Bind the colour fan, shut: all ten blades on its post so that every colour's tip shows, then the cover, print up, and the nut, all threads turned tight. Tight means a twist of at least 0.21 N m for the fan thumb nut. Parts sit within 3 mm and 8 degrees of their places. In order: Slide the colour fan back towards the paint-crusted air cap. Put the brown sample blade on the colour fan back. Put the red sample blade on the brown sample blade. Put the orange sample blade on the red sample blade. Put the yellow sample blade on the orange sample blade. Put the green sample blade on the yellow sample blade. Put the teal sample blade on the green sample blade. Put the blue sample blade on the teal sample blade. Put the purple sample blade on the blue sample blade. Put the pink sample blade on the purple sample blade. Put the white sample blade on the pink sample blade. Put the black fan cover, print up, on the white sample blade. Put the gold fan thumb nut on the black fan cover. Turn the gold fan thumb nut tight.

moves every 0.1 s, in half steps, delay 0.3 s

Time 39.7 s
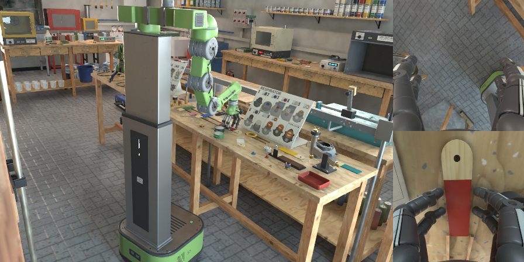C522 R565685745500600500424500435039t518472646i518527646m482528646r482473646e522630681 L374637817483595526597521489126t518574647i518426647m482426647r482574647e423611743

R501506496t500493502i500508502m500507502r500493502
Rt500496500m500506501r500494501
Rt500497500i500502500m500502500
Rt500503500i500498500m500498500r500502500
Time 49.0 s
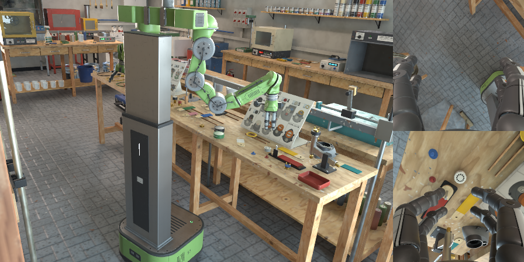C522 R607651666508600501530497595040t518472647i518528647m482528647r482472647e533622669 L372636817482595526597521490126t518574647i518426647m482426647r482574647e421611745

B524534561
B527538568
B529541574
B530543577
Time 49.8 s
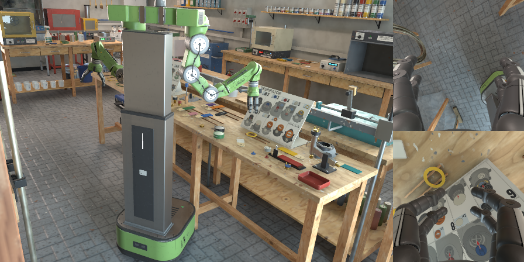C522 R590651751507600503495497600040t518472647i518528647m482528647r482472647e518622730 L317637810474595518595521525126t518574647i518426647m482426647r482574647e386611759

B528540571
B525535563
B522530555
B518525546
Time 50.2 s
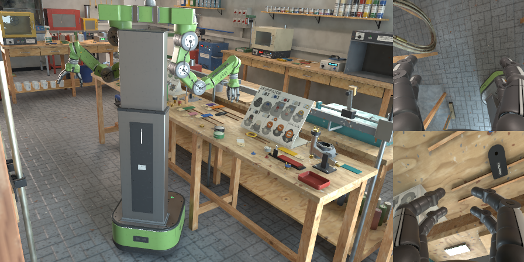C522 R562651800507600505473498596040t518472647i518528647m482528647r482472647e498622762 L283637795471595512587521546126t518574647i518426647m482426647r482574647e363611761

B514519535
B510513524
B506507513
hold
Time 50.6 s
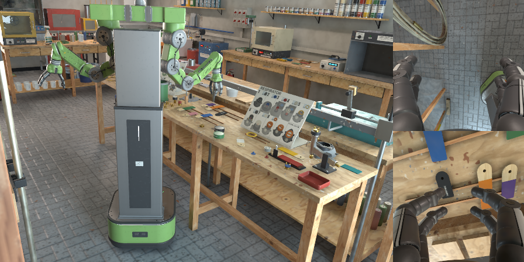C522 R538651829506600506458498591040t518472647i518528647m482528647r482472647e482622780 L263638781470595507578520559126t518574647i518426647m482426647r482574647e349611760

hold
hold
hold
hold
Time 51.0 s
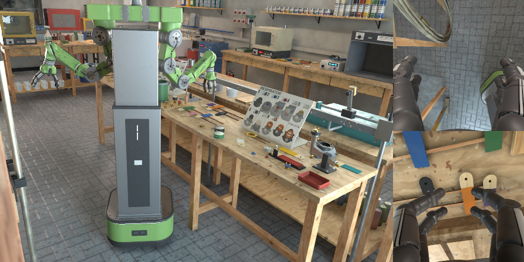C522 R532651834506600506455497589040t518472647i518528647m482528647r482472647e480622782 L259637777470595506576520561126t518574647i518426647m482426647r482574647e346611760

hold
hold
hold
hold
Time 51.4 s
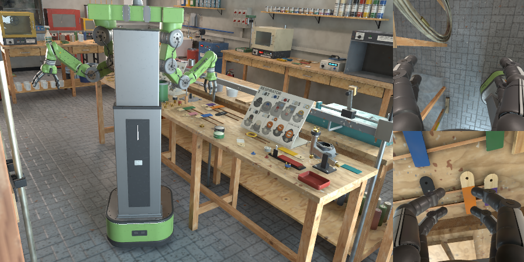C522 R533651834506600506455497589040t518472647i518528647m482528647r482472647e480622782 L259637777469595506576521561126t518574647i518426647m482426647r482574647e346611760

R505508505503498496500
R510520514505494493500e496518499
R517538530510488488500
R521554540513482482500
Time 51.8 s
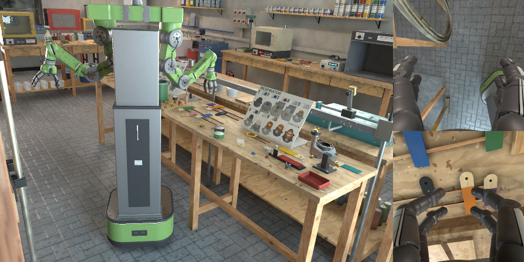C522 R533651834506600506455497589040t518472647i518528647m482528647r482472647e480623782 L259637777469595506576521561126t518574647i518426647m482426647r482574647e346611760

R523564543516480480500
R520566538515484482500
R510552522512492488500
R503534507
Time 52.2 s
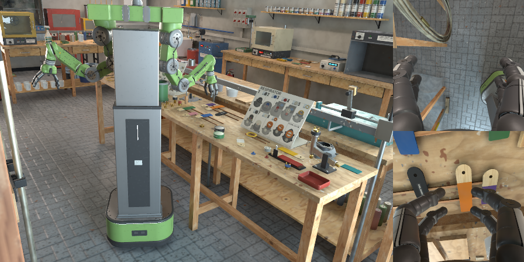C522 R537660841515598514446496584040t518472647i518528647m482528647r482472647e478630782 L259637777469595506576521561126t518574647i518426647m482426647r482574647e346611760

R500516500
hold
hold
R506506503495500505500
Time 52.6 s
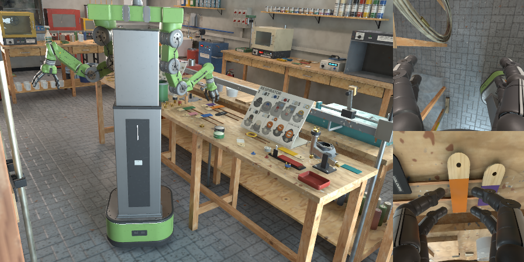C522 R539671846520596521441495581040t518472647i518528647m482528647r482472647e475632779 L259637778469595506576521561126t518574647i518426647m482426647r482574647e346611760

R513512508490500510500
R520518514483500517500
R523522518478500522500
R521524520478500522500
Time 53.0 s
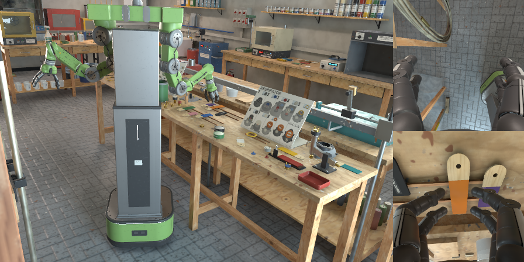C522 R539672847518597519441495581040t518472647i518528647m482528647r482472647e478631782 L259637777469595506576521561126t518574647i518426647m482426647r482574647e346611760

R516526515480500519500
R509528508488500510500
R504528503
R500526498
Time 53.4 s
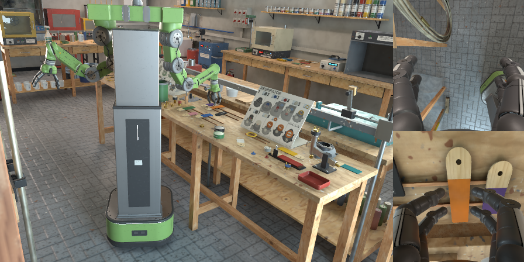C522 R543677850503600504442499581040t518472647i518528647m482528647r482472647e490625794 L259637778469595506576521561126t518574647i518426647m482426647r482574647e346611760

R500520498
R498514498
hold
R500504498
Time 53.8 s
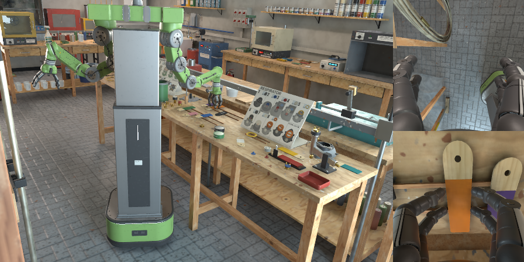C522 R544683851500600500442500581040t518472647i518528647m482528647r482472647e491625795 L259637777469595506576521561126t518574647i518426647m482426647r482574647e346611760

Rt500503500i500498500m500497500r500503500
Rt500505500i500496500m500495500r500505500
R500504498500500500500r500505500
Rt500499500i500496500m500501500r500500499
Rt500504499i500495499m500494498r500506498
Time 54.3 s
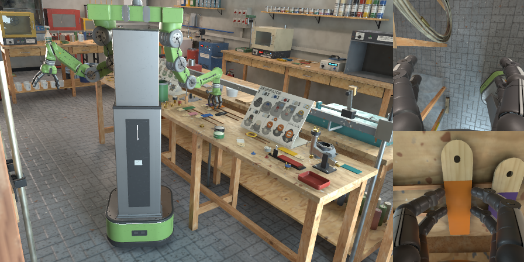C522 R544683851500600500442500581039t518473647i518527646m482527647r482473647e491625795 L259637777469595506576521561126t518574647i518426647m482426647r482574647e346611760

Rt500506498i500492498m500490497r500510497
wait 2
Rt500504500i500493499m500492499r500508499
Rt500504499i500492498m500491498r500510498
Rt500504499i500491497m500490497r500511497
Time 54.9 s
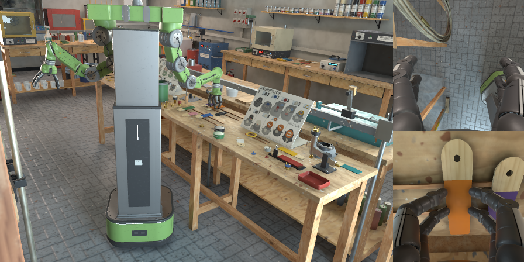C522 R544683851500600500442500581029t518478645i518523645m482523645r482477646e491625796 L259637777469595506576521561126t518574647i518426647m482426647r482574647e346611760

R499504496t500505499i500490497m500488497r500513497
R499494496t500506498i500488496m500487496r500514496
R499478496t500507498i500487496m500486495r500515495
R500444498i500487496m500485496r500516495
R501416496
R501396486505506497500
